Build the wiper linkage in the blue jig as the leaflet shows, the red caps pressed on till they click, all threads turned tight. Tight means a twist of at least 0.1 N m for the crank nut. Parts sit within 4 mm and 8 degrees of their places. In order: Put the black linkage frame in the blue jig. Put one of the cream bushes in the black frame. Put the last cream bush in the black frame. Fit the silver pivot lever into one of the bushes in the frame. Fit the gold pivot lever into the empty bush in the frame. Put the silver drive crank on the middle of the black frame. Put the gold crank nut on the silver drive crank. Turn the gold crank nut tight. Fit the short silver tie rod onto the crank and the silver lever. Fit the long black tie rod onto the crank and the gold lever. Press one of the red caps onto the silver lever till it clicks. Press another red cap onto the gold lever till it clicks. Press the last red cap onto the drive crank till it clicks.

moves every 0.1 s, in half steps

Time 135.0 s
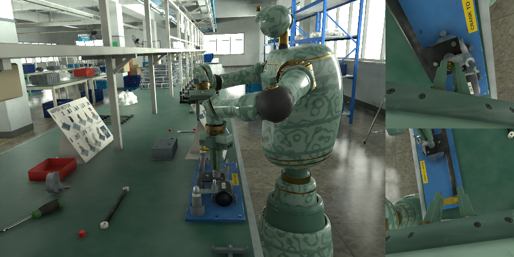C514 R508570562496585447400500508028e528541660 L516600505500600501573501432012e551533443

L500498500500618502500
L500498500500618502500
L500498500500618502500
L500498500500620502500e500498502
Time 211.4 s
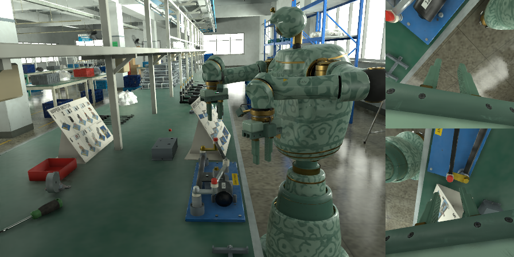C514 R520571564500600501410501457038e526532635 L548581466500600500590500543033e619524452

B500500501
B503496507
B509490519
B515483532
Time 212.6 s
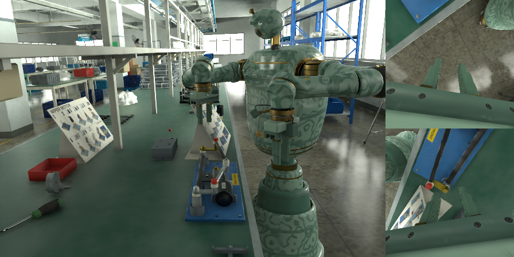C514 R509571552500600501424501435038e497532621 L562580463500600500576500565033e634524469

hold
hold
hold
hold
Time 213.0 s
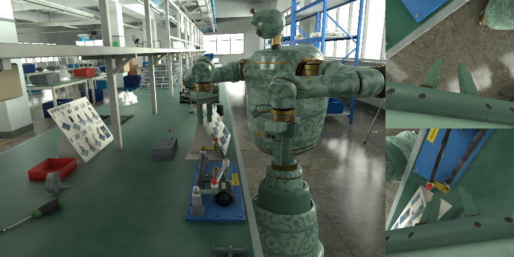C514 R510571551500600501424501435038e497532621 L562581463500600500576500565033e634524469

hold
hold
R462498538500502500500
R424498577500504500500
R406500595498504500500
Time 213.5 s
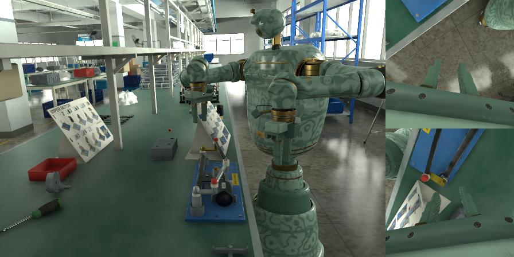C514 R502571559500600501423501436038e494532629 L562581463500600500576500565033e634524469

R406500595500504500500e478514592
R408498591500506500500e485514587
R408498591500506500500e490510579
R408500593e496512578
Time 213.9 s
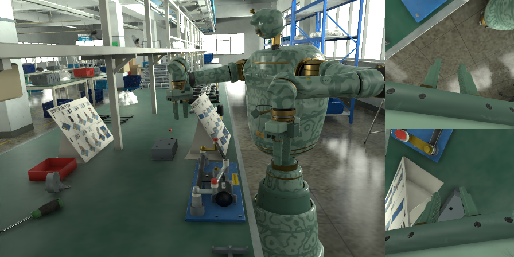C514 R482571578500600501421501439038e490535648 L562581463500600500576500565033e634525469

R410500593500504502500
R418502594500506502500
R426506597500506502500
R439512602
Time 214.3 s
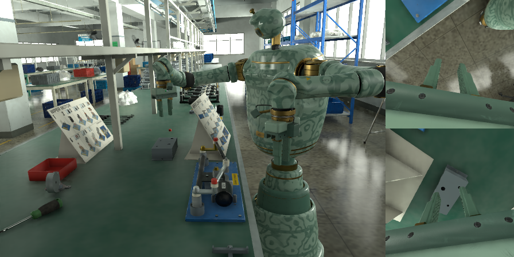C514 R464571599500600500419500442038e490537663 L562581463500600500576500565033e634524469

R455520608502504500500e517522572
R470526614502506500500
R482530617500506502500
R494534620500506502500
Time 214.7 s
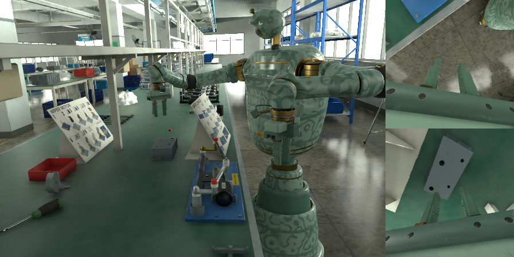C514 R456577623500600500417500445038e495541681 L562581463500600500576500565033e634524469

R501538623
R503540623500504500500
R503540623500506500500
R503538623e557502574
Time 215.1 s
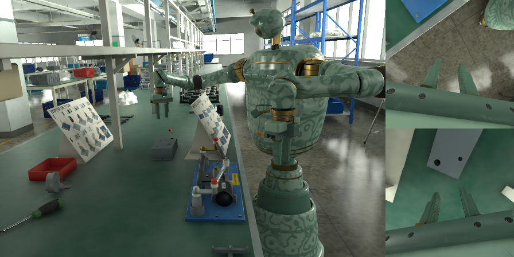C514 R456586649500600500415500448038e506543700 L562581463500600500576500565033e634524469

R503538623502504500500
R503538623500506500500
R501538623500506500500
R501538623500504500500
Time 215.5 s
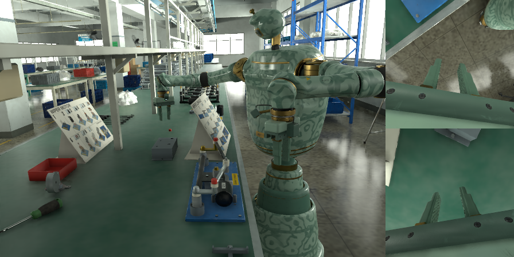C514 R457594675500600500413500451038e518540714 L562580463500600500576500565033e634525469

R501538623500504502500
R501538623500504502500
R501538623500506502500
R501540623
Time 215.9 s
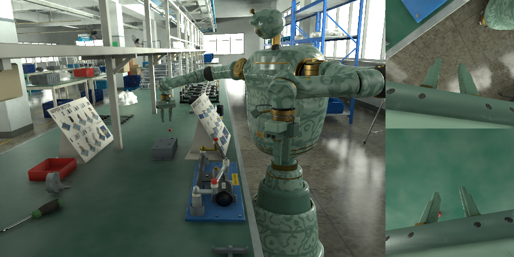C514 R457603702500600499411500454038e526531721 L562581463500600500576500565033e634525469

R499538625502504500500
R499540623502506500500
R502538615
R503524573500502502500
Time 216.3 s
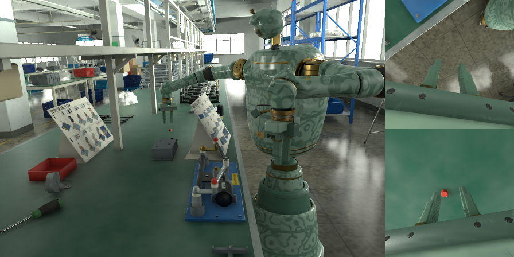C514 R457611728500600500410500457038e526533721 L562581463500600500576500565033e634525469

hold
hold
hold
hold
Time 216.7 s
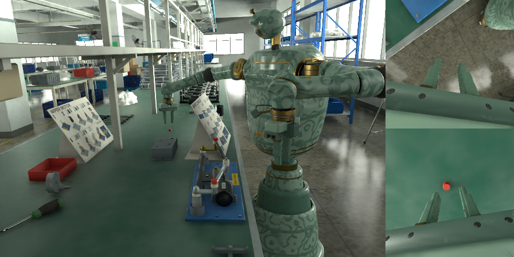C514 R457612731500600500410499457038e526534721 L562581463500600500576500565033e634525469

hold
R505530507
R511558513502500498500
R509560511
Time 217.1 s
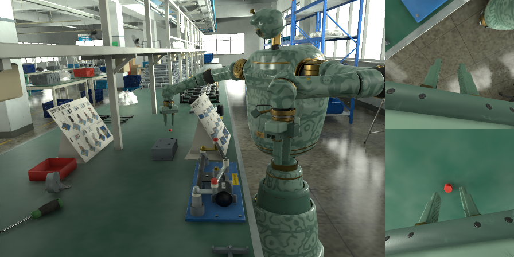C514 R459618732500600500410500457038e525537720 L562581463500600500576500565033e634525469

R504540504
R500520500
hold
hold
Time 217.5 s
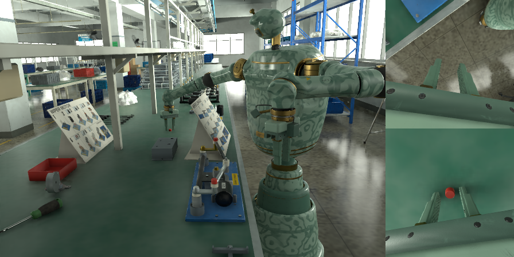C514 R459624733501600501410501457038e524542718 L562581463500600500576500565033e634525469

R500498500500500500462
hold
hold
hold
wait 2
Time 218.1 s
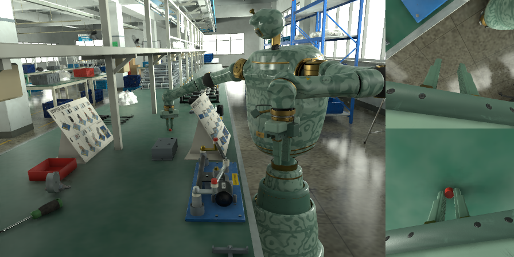C514 R459624733501600501410501457017e524541718 L562581463500600500576500565033e634525469

R501466486
R502434466
R502422440
R503426416
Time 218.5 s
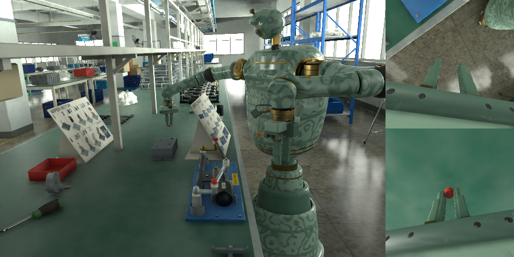C514 R459613726500600501410500457017e527532721 L562580463500600500576500565033e634525469

R502426406
R502426404498500498500
R504428404
R504428404
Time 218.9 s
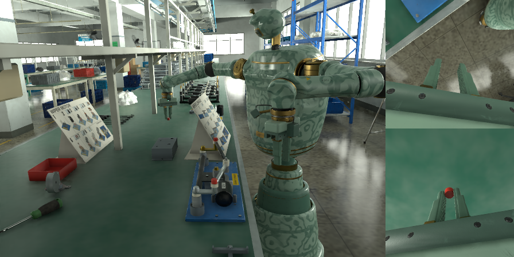C514 R459598706500600501410500457017e527526722 L562581463500600500576500565033e634525469

R502428406
R502428406
R502428406
R502428406e457540465
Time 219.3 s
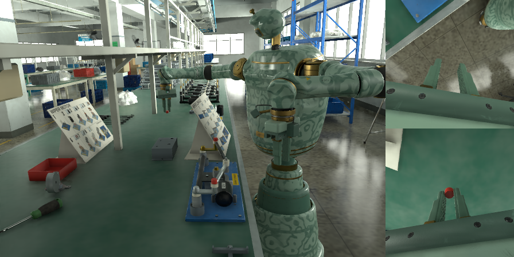C514 R459583686500600500409500458017e523532719 L562581463500600500576500565033e634525469

R502428406500500498500e448526456
R501432412
R500456444
hold
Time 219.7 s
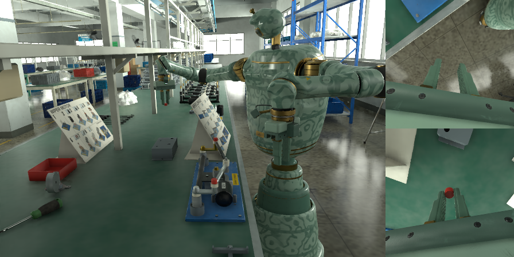C514 R459570669500600501409501458017e514535711 L562581463500600500576500565033e634524469

hold
hold
hold
hold
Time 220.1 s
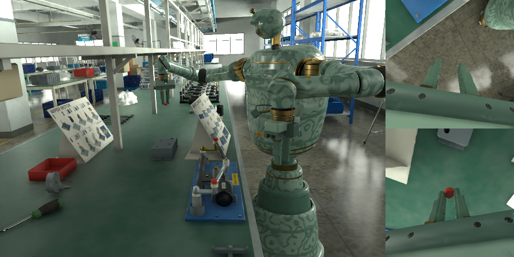C514 R459570669500600501409501458017e514536711 L562581463500600500576500565033e634524469

B500503500
B500511500
B499523500
R503496494 B499534500
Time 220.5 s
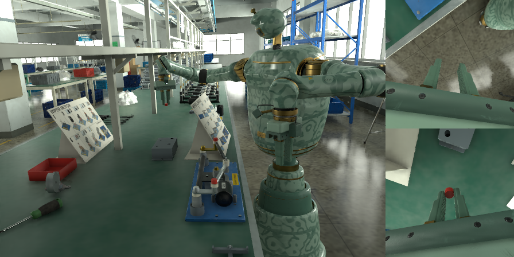C514 R460570665501600500409501458017e516535707 L564580460501600499576500565033e636524465

B498543500
B498549501
B498551501
B499550500
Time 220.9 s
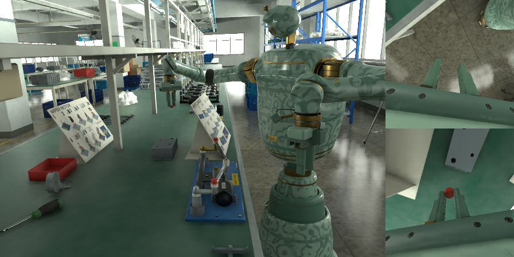C514 R470570647500600501410501457017e525536689 L574581441500600500576500565033e646524447

B499547500
B499541501
B499531501
B499519500
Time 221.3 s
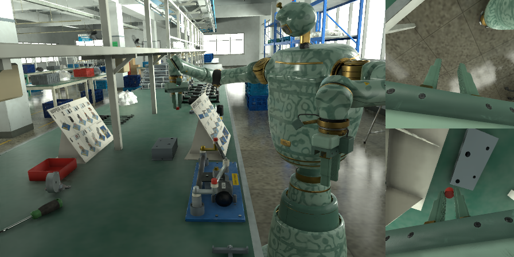C514 R478569630500600501410501457017e532536673 L582581425500600500576500565033e654524432

hold
hold
hold
hold
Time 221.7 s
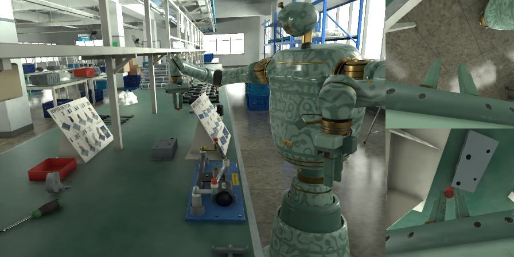C514 R478570630500600500410501457017e533536672 L582580425500600500576500565033e655524430

hold
hold
hold
R499504448
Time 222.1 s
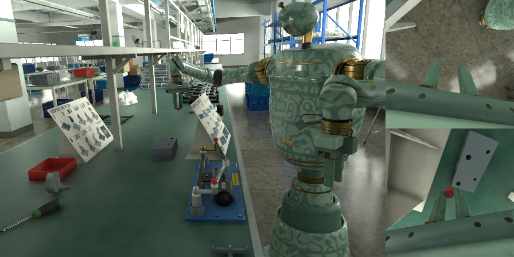C514 R478570630500600501410501457017e533536672 L583581424500600500576500565033e655524430

R501508394
R500510367
R500510367e444508422
R505510372498500500500
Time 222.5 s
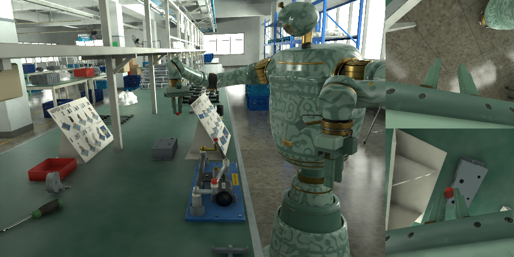C514 R478572604500600501410501457017e522539658 L583581424500600500576500565033e655524430

R511512374
R519514375
R529514378500500498500
R540514382e477512415
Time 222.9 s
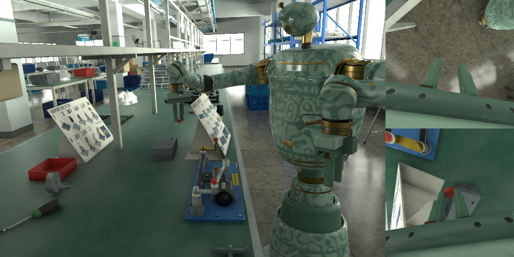C514 R482575578501600501410501457017e514540640 L583581424500600500576500565033e655524430

R550516385e483516416
R560520388e488516418
R566520390e493512417
R568520390e497512413
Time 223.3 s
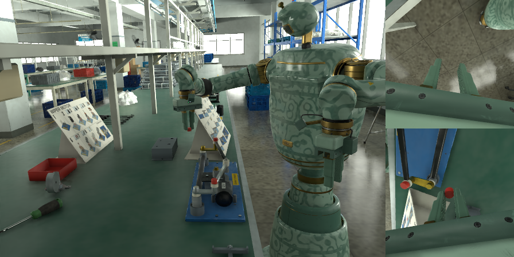C514 R494579553501600501410501457017e511543621 L583581424500600500576500565033e655524430

R568520390e504512408
R568520390e510512403
R568518390e516508399
R568518390e525512398
